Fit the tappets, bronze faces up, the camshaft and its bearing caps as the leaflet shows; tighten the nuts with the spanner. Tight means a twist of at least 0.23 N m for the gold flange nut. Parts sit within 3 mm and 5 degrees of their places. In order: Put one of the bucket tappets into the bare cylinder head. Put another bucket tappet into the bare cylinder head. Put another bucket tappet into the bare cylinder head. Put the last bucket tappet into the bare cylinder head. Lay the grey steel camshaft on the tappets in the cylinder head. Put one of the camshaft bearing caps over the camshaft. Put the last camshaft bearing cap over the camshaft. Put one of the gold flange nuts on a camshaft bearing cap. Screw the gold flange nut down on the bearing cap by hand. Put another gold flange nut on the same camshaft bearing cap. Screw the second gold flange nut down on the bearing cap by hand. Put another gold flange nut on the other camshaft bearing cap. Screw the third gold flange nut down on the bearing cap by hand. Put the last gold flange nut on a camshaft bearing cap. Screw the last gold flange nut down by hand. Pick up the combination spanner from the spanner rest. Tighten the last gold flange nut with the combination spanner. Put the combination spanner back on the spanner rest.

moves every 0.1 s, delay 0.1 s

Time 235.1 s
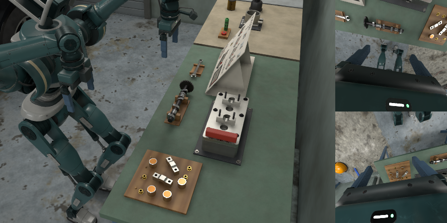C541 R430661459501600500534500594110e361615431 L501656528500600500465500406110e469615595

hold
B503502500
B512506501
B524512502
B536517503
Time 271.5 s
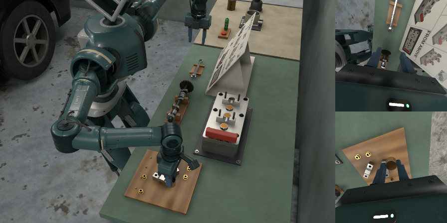C541 R506717426501600500456500410030e433662420 L533683592500600500595500468052e512634664

R533475552500520500500e544491504
R533474553500521500500
R533474553500521500500
R534476553501521500500
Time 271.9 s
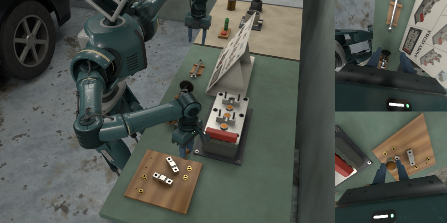C541 R522704451500600499429500430030e452658423 L533683592500600500595500468052e512634664

R534478553501521500500
R534482554500521500500
R534486554500521500500e549485529
R535491556500522500500
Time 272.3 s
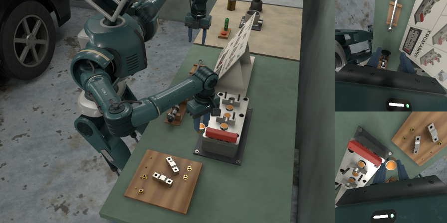C541 R534697471499600500413499450030e474653433 L533683592500600500595500468052e512634664

R536495556500523499500
R536499557500522499500
R536500556500522499500
R536501556500522500500
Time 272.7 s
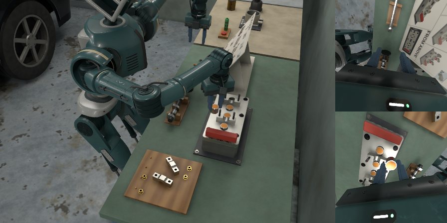C541 R550695498500600500401500484030e492650451 L533684592500600500595500468052e512634664

R536500556500522500500
R536500556500522499500
R535502554500522499500
R529514544500519499500
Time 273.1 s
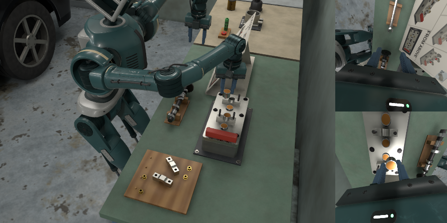C541 R563695519499600500401499512030e505649477 L533684592500600500595500468052e512634664

R522526532500515499500
R512527516500509499500
R504521505500505499500
R501511498
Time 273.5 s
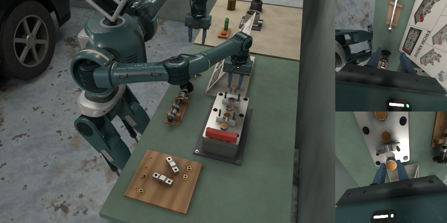C541 R570704531499600500405499531030e508654488 L533684592500600500595500468052e512634664

R500505498
hold
hold
hold
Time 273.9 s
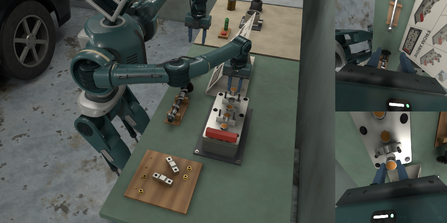C541 R570707530500600500405500531030e508655488 L533684592500600500595500468052e512634664

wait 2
R500507500
R500514500
R500518500
R500517500
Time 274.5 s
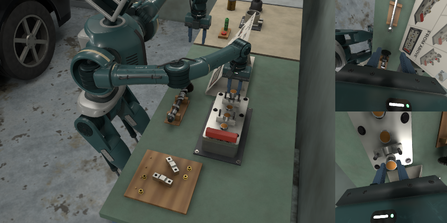C541 R571712530500600500405500531030e509657487 L533684592500600500595500468052e512634664

R500515500
R500512500
R500511500
R499509500
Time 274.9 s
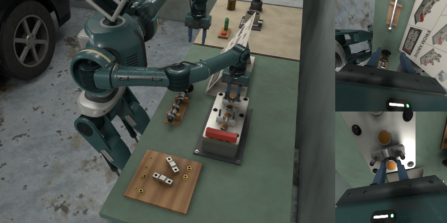C541 R571717530500600500405500531030e509660487 L533684592500600500595500468052e512634664

R500505500
hold
hold
R499500500
hold
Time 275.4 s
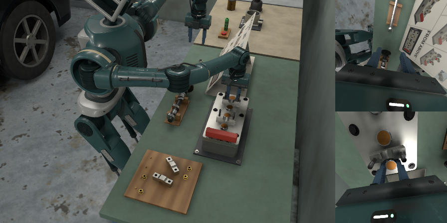C541 R571718530500600500405500531030e509661487 L533684592500600500595500468052e512634664

hold
R500500500500500500510
hold
hold
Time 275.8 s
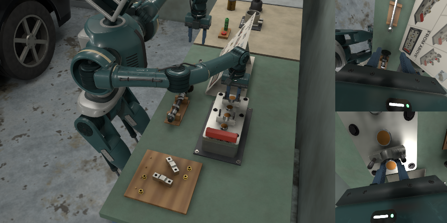C541 R571718530500600500405500531039e509661487 L533684592500600500595500468052e512634664

hold
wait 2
R500493500
R500483499
R499466498
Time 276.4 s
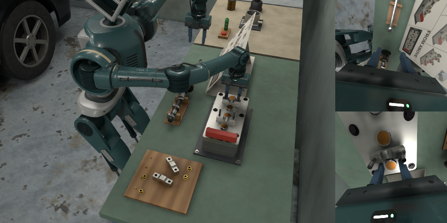C541 R571716530500600500405500531040e509659487 L533684592500600500595500468052e512634664

R496455495500499500500
R484460481500495500500
R470473464500490501500 L499501499
R461488452500487501500 L497504492500500501500
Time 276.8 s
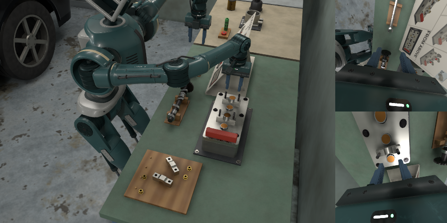C541 R564700522500600500403501525040e505651476 L533684592500600500595500468052e512634664

R458497449500486501500 L494510484
R457502449500486501500 L490519471501500502500
R457502449500486501500 L485528458501500503500e526478460
R456503448501486501500 L481534448501500504500e532477445
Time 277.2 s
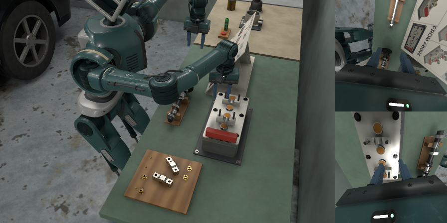C541 R549699504501600500400501507040e492651450 L530689583498600501595502468052e519629654

R456503448501486501500 L480536444501500504500e534483436
R456505449500485501500 L480537443501500504500e533492429
R458508449500485501500 L480537443500500504500e528500427
R459515450500486501500 L480536446500500504500
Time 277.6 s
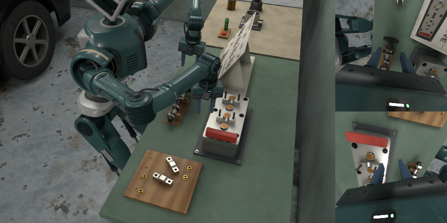C541 R529701480501600500401501484040e471654432 L521706557491600504594509469052e532624625

R459523452500487501500 L482533450500501503500
R461531455500487500500 L486524462500500502500
R465536459500488500500 L492515476
R468537463500490500500 L497507489499500501500
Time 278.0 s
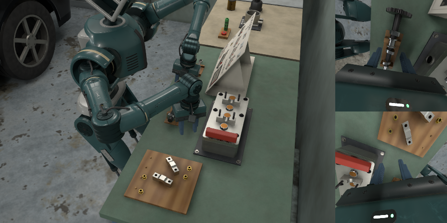C541 R515710462501600501405501468040e448661422 L515716542488599505594513468052e537629604

R473533468500491501500
R480524476500493501500
R487515485499496500500 L500500500
R494507493
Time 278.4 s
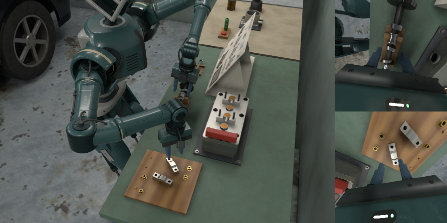C541 R505723450500600500410500457040e436664420 L514718540487599504594513468052e538629604

R499503498500499500500
hold
hold
L499505500500500500496
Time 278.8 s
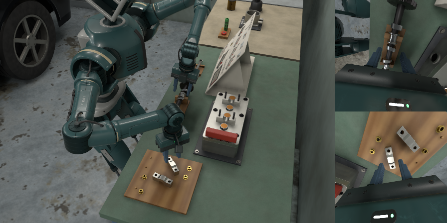C541 R505724449500600500410500456040e435664420 L514718540487599504594513468052e538629604

L499512500
L498520501
L497523501
L496522501500500499500e502506489
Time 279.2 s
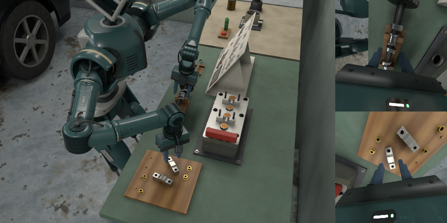C541 R505724449500600500410500456040e435664420 L513725540487599504594514468048e539633601

L497517501e500504489
R499500500 L498514501
L499511501
L500506501
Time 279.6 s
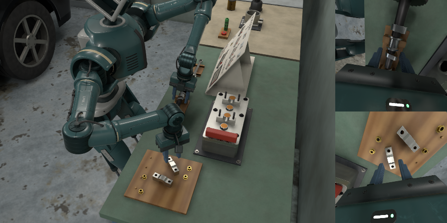C541 R504724449500600500410500456040e435664420 L513731541488599504594513468048e540635598

L500502500
hold
hold
L500500500500500500460
L500500500500500500460
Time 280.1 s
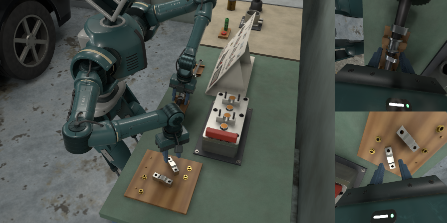C541 R504724449500600500410500456040e435664420 L513732541488599504594513468048e540635598

L500500500500500500460
L500500500500500500462
hold
hold
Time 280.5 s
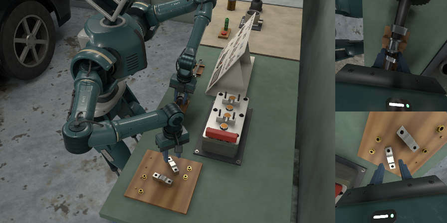C541 R504724449500600500410500456040e435664420 L513732541488599504594513468032e540635598

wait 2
L500492500
L500482499
L505465495500500500500
L511453492
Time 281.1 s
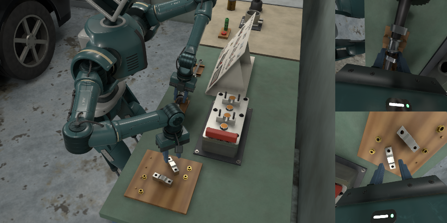C541 R504724449500600500410500456040e435664420 L513726540488599504594513468032e539632600

L521447485
R500500500 L530451479
L536457475e496493494
L538464475e497496489
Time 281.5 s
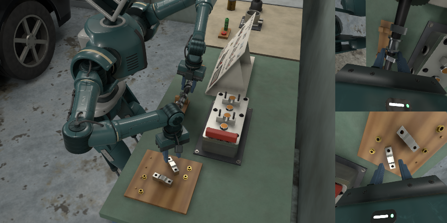C541 R505724449500600500410500456040e435664420 L526706532487599505594513468032e537628601

L541470476e498500485
L545476476e500505481
L548485478e502511477
L551492479e502514474
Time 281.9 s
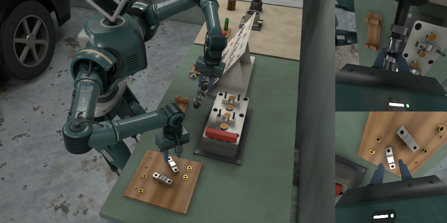C541 R505724449500600500410500456040e435664420 L545698522487599505594514467032e537630594

L551498481e502519470
L548500483e500520469
L536500487e499517472
L524499492500499499500e498512480
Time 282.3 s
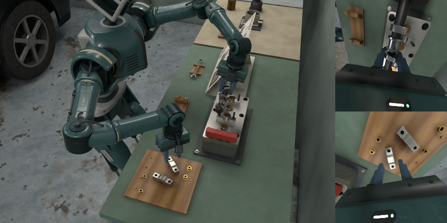C541 R505724449500600500410500456040e435664420 L562700516487599504594514468032e537639582

L511497496e498505489
L504496499e498499497
Le499498499
hold
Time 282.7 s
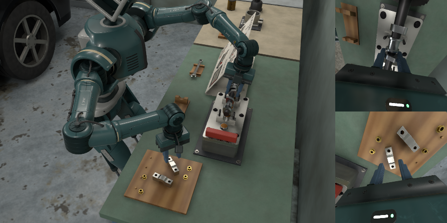C541 R505724449500600500410500456040e435664420 L565700515487599504594513468032e537640579

hold
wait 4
L498495500
hold
hold
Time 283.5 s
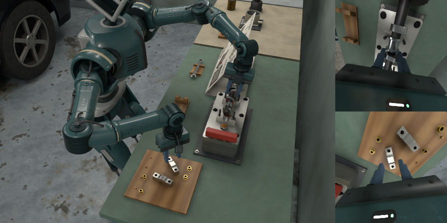C541 R505724449500600500410500456040e435665420 L564700515488599504594513468032e537640580

hold
L500500501501500500500
L499507500
L498513500502501500500
L498515500502501499500
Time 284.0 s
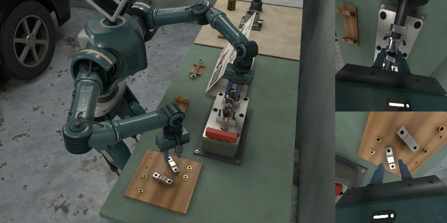C541 R505724449500600500410500456040e435665420 L564704515488599506594514468032e537642579

L499512500
L499509500
L499506500
L499505501501500500500
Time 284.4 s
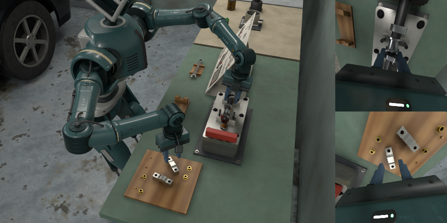C541 R505724449500600500410500456040e435665420 L564710515489599507594513468032e538645578

L500504501
L499503500
L499503500
L499502500
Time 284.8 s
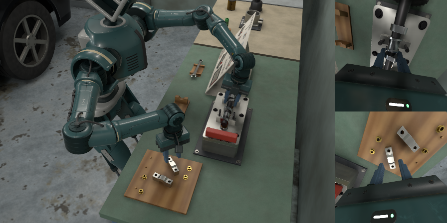C541 R505724449500600500410500456040e435665420 L564713515489599508594513468032e538647578

hold
L498497500
hold
hold
L499495500500500500500
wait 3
L499499500500500500515
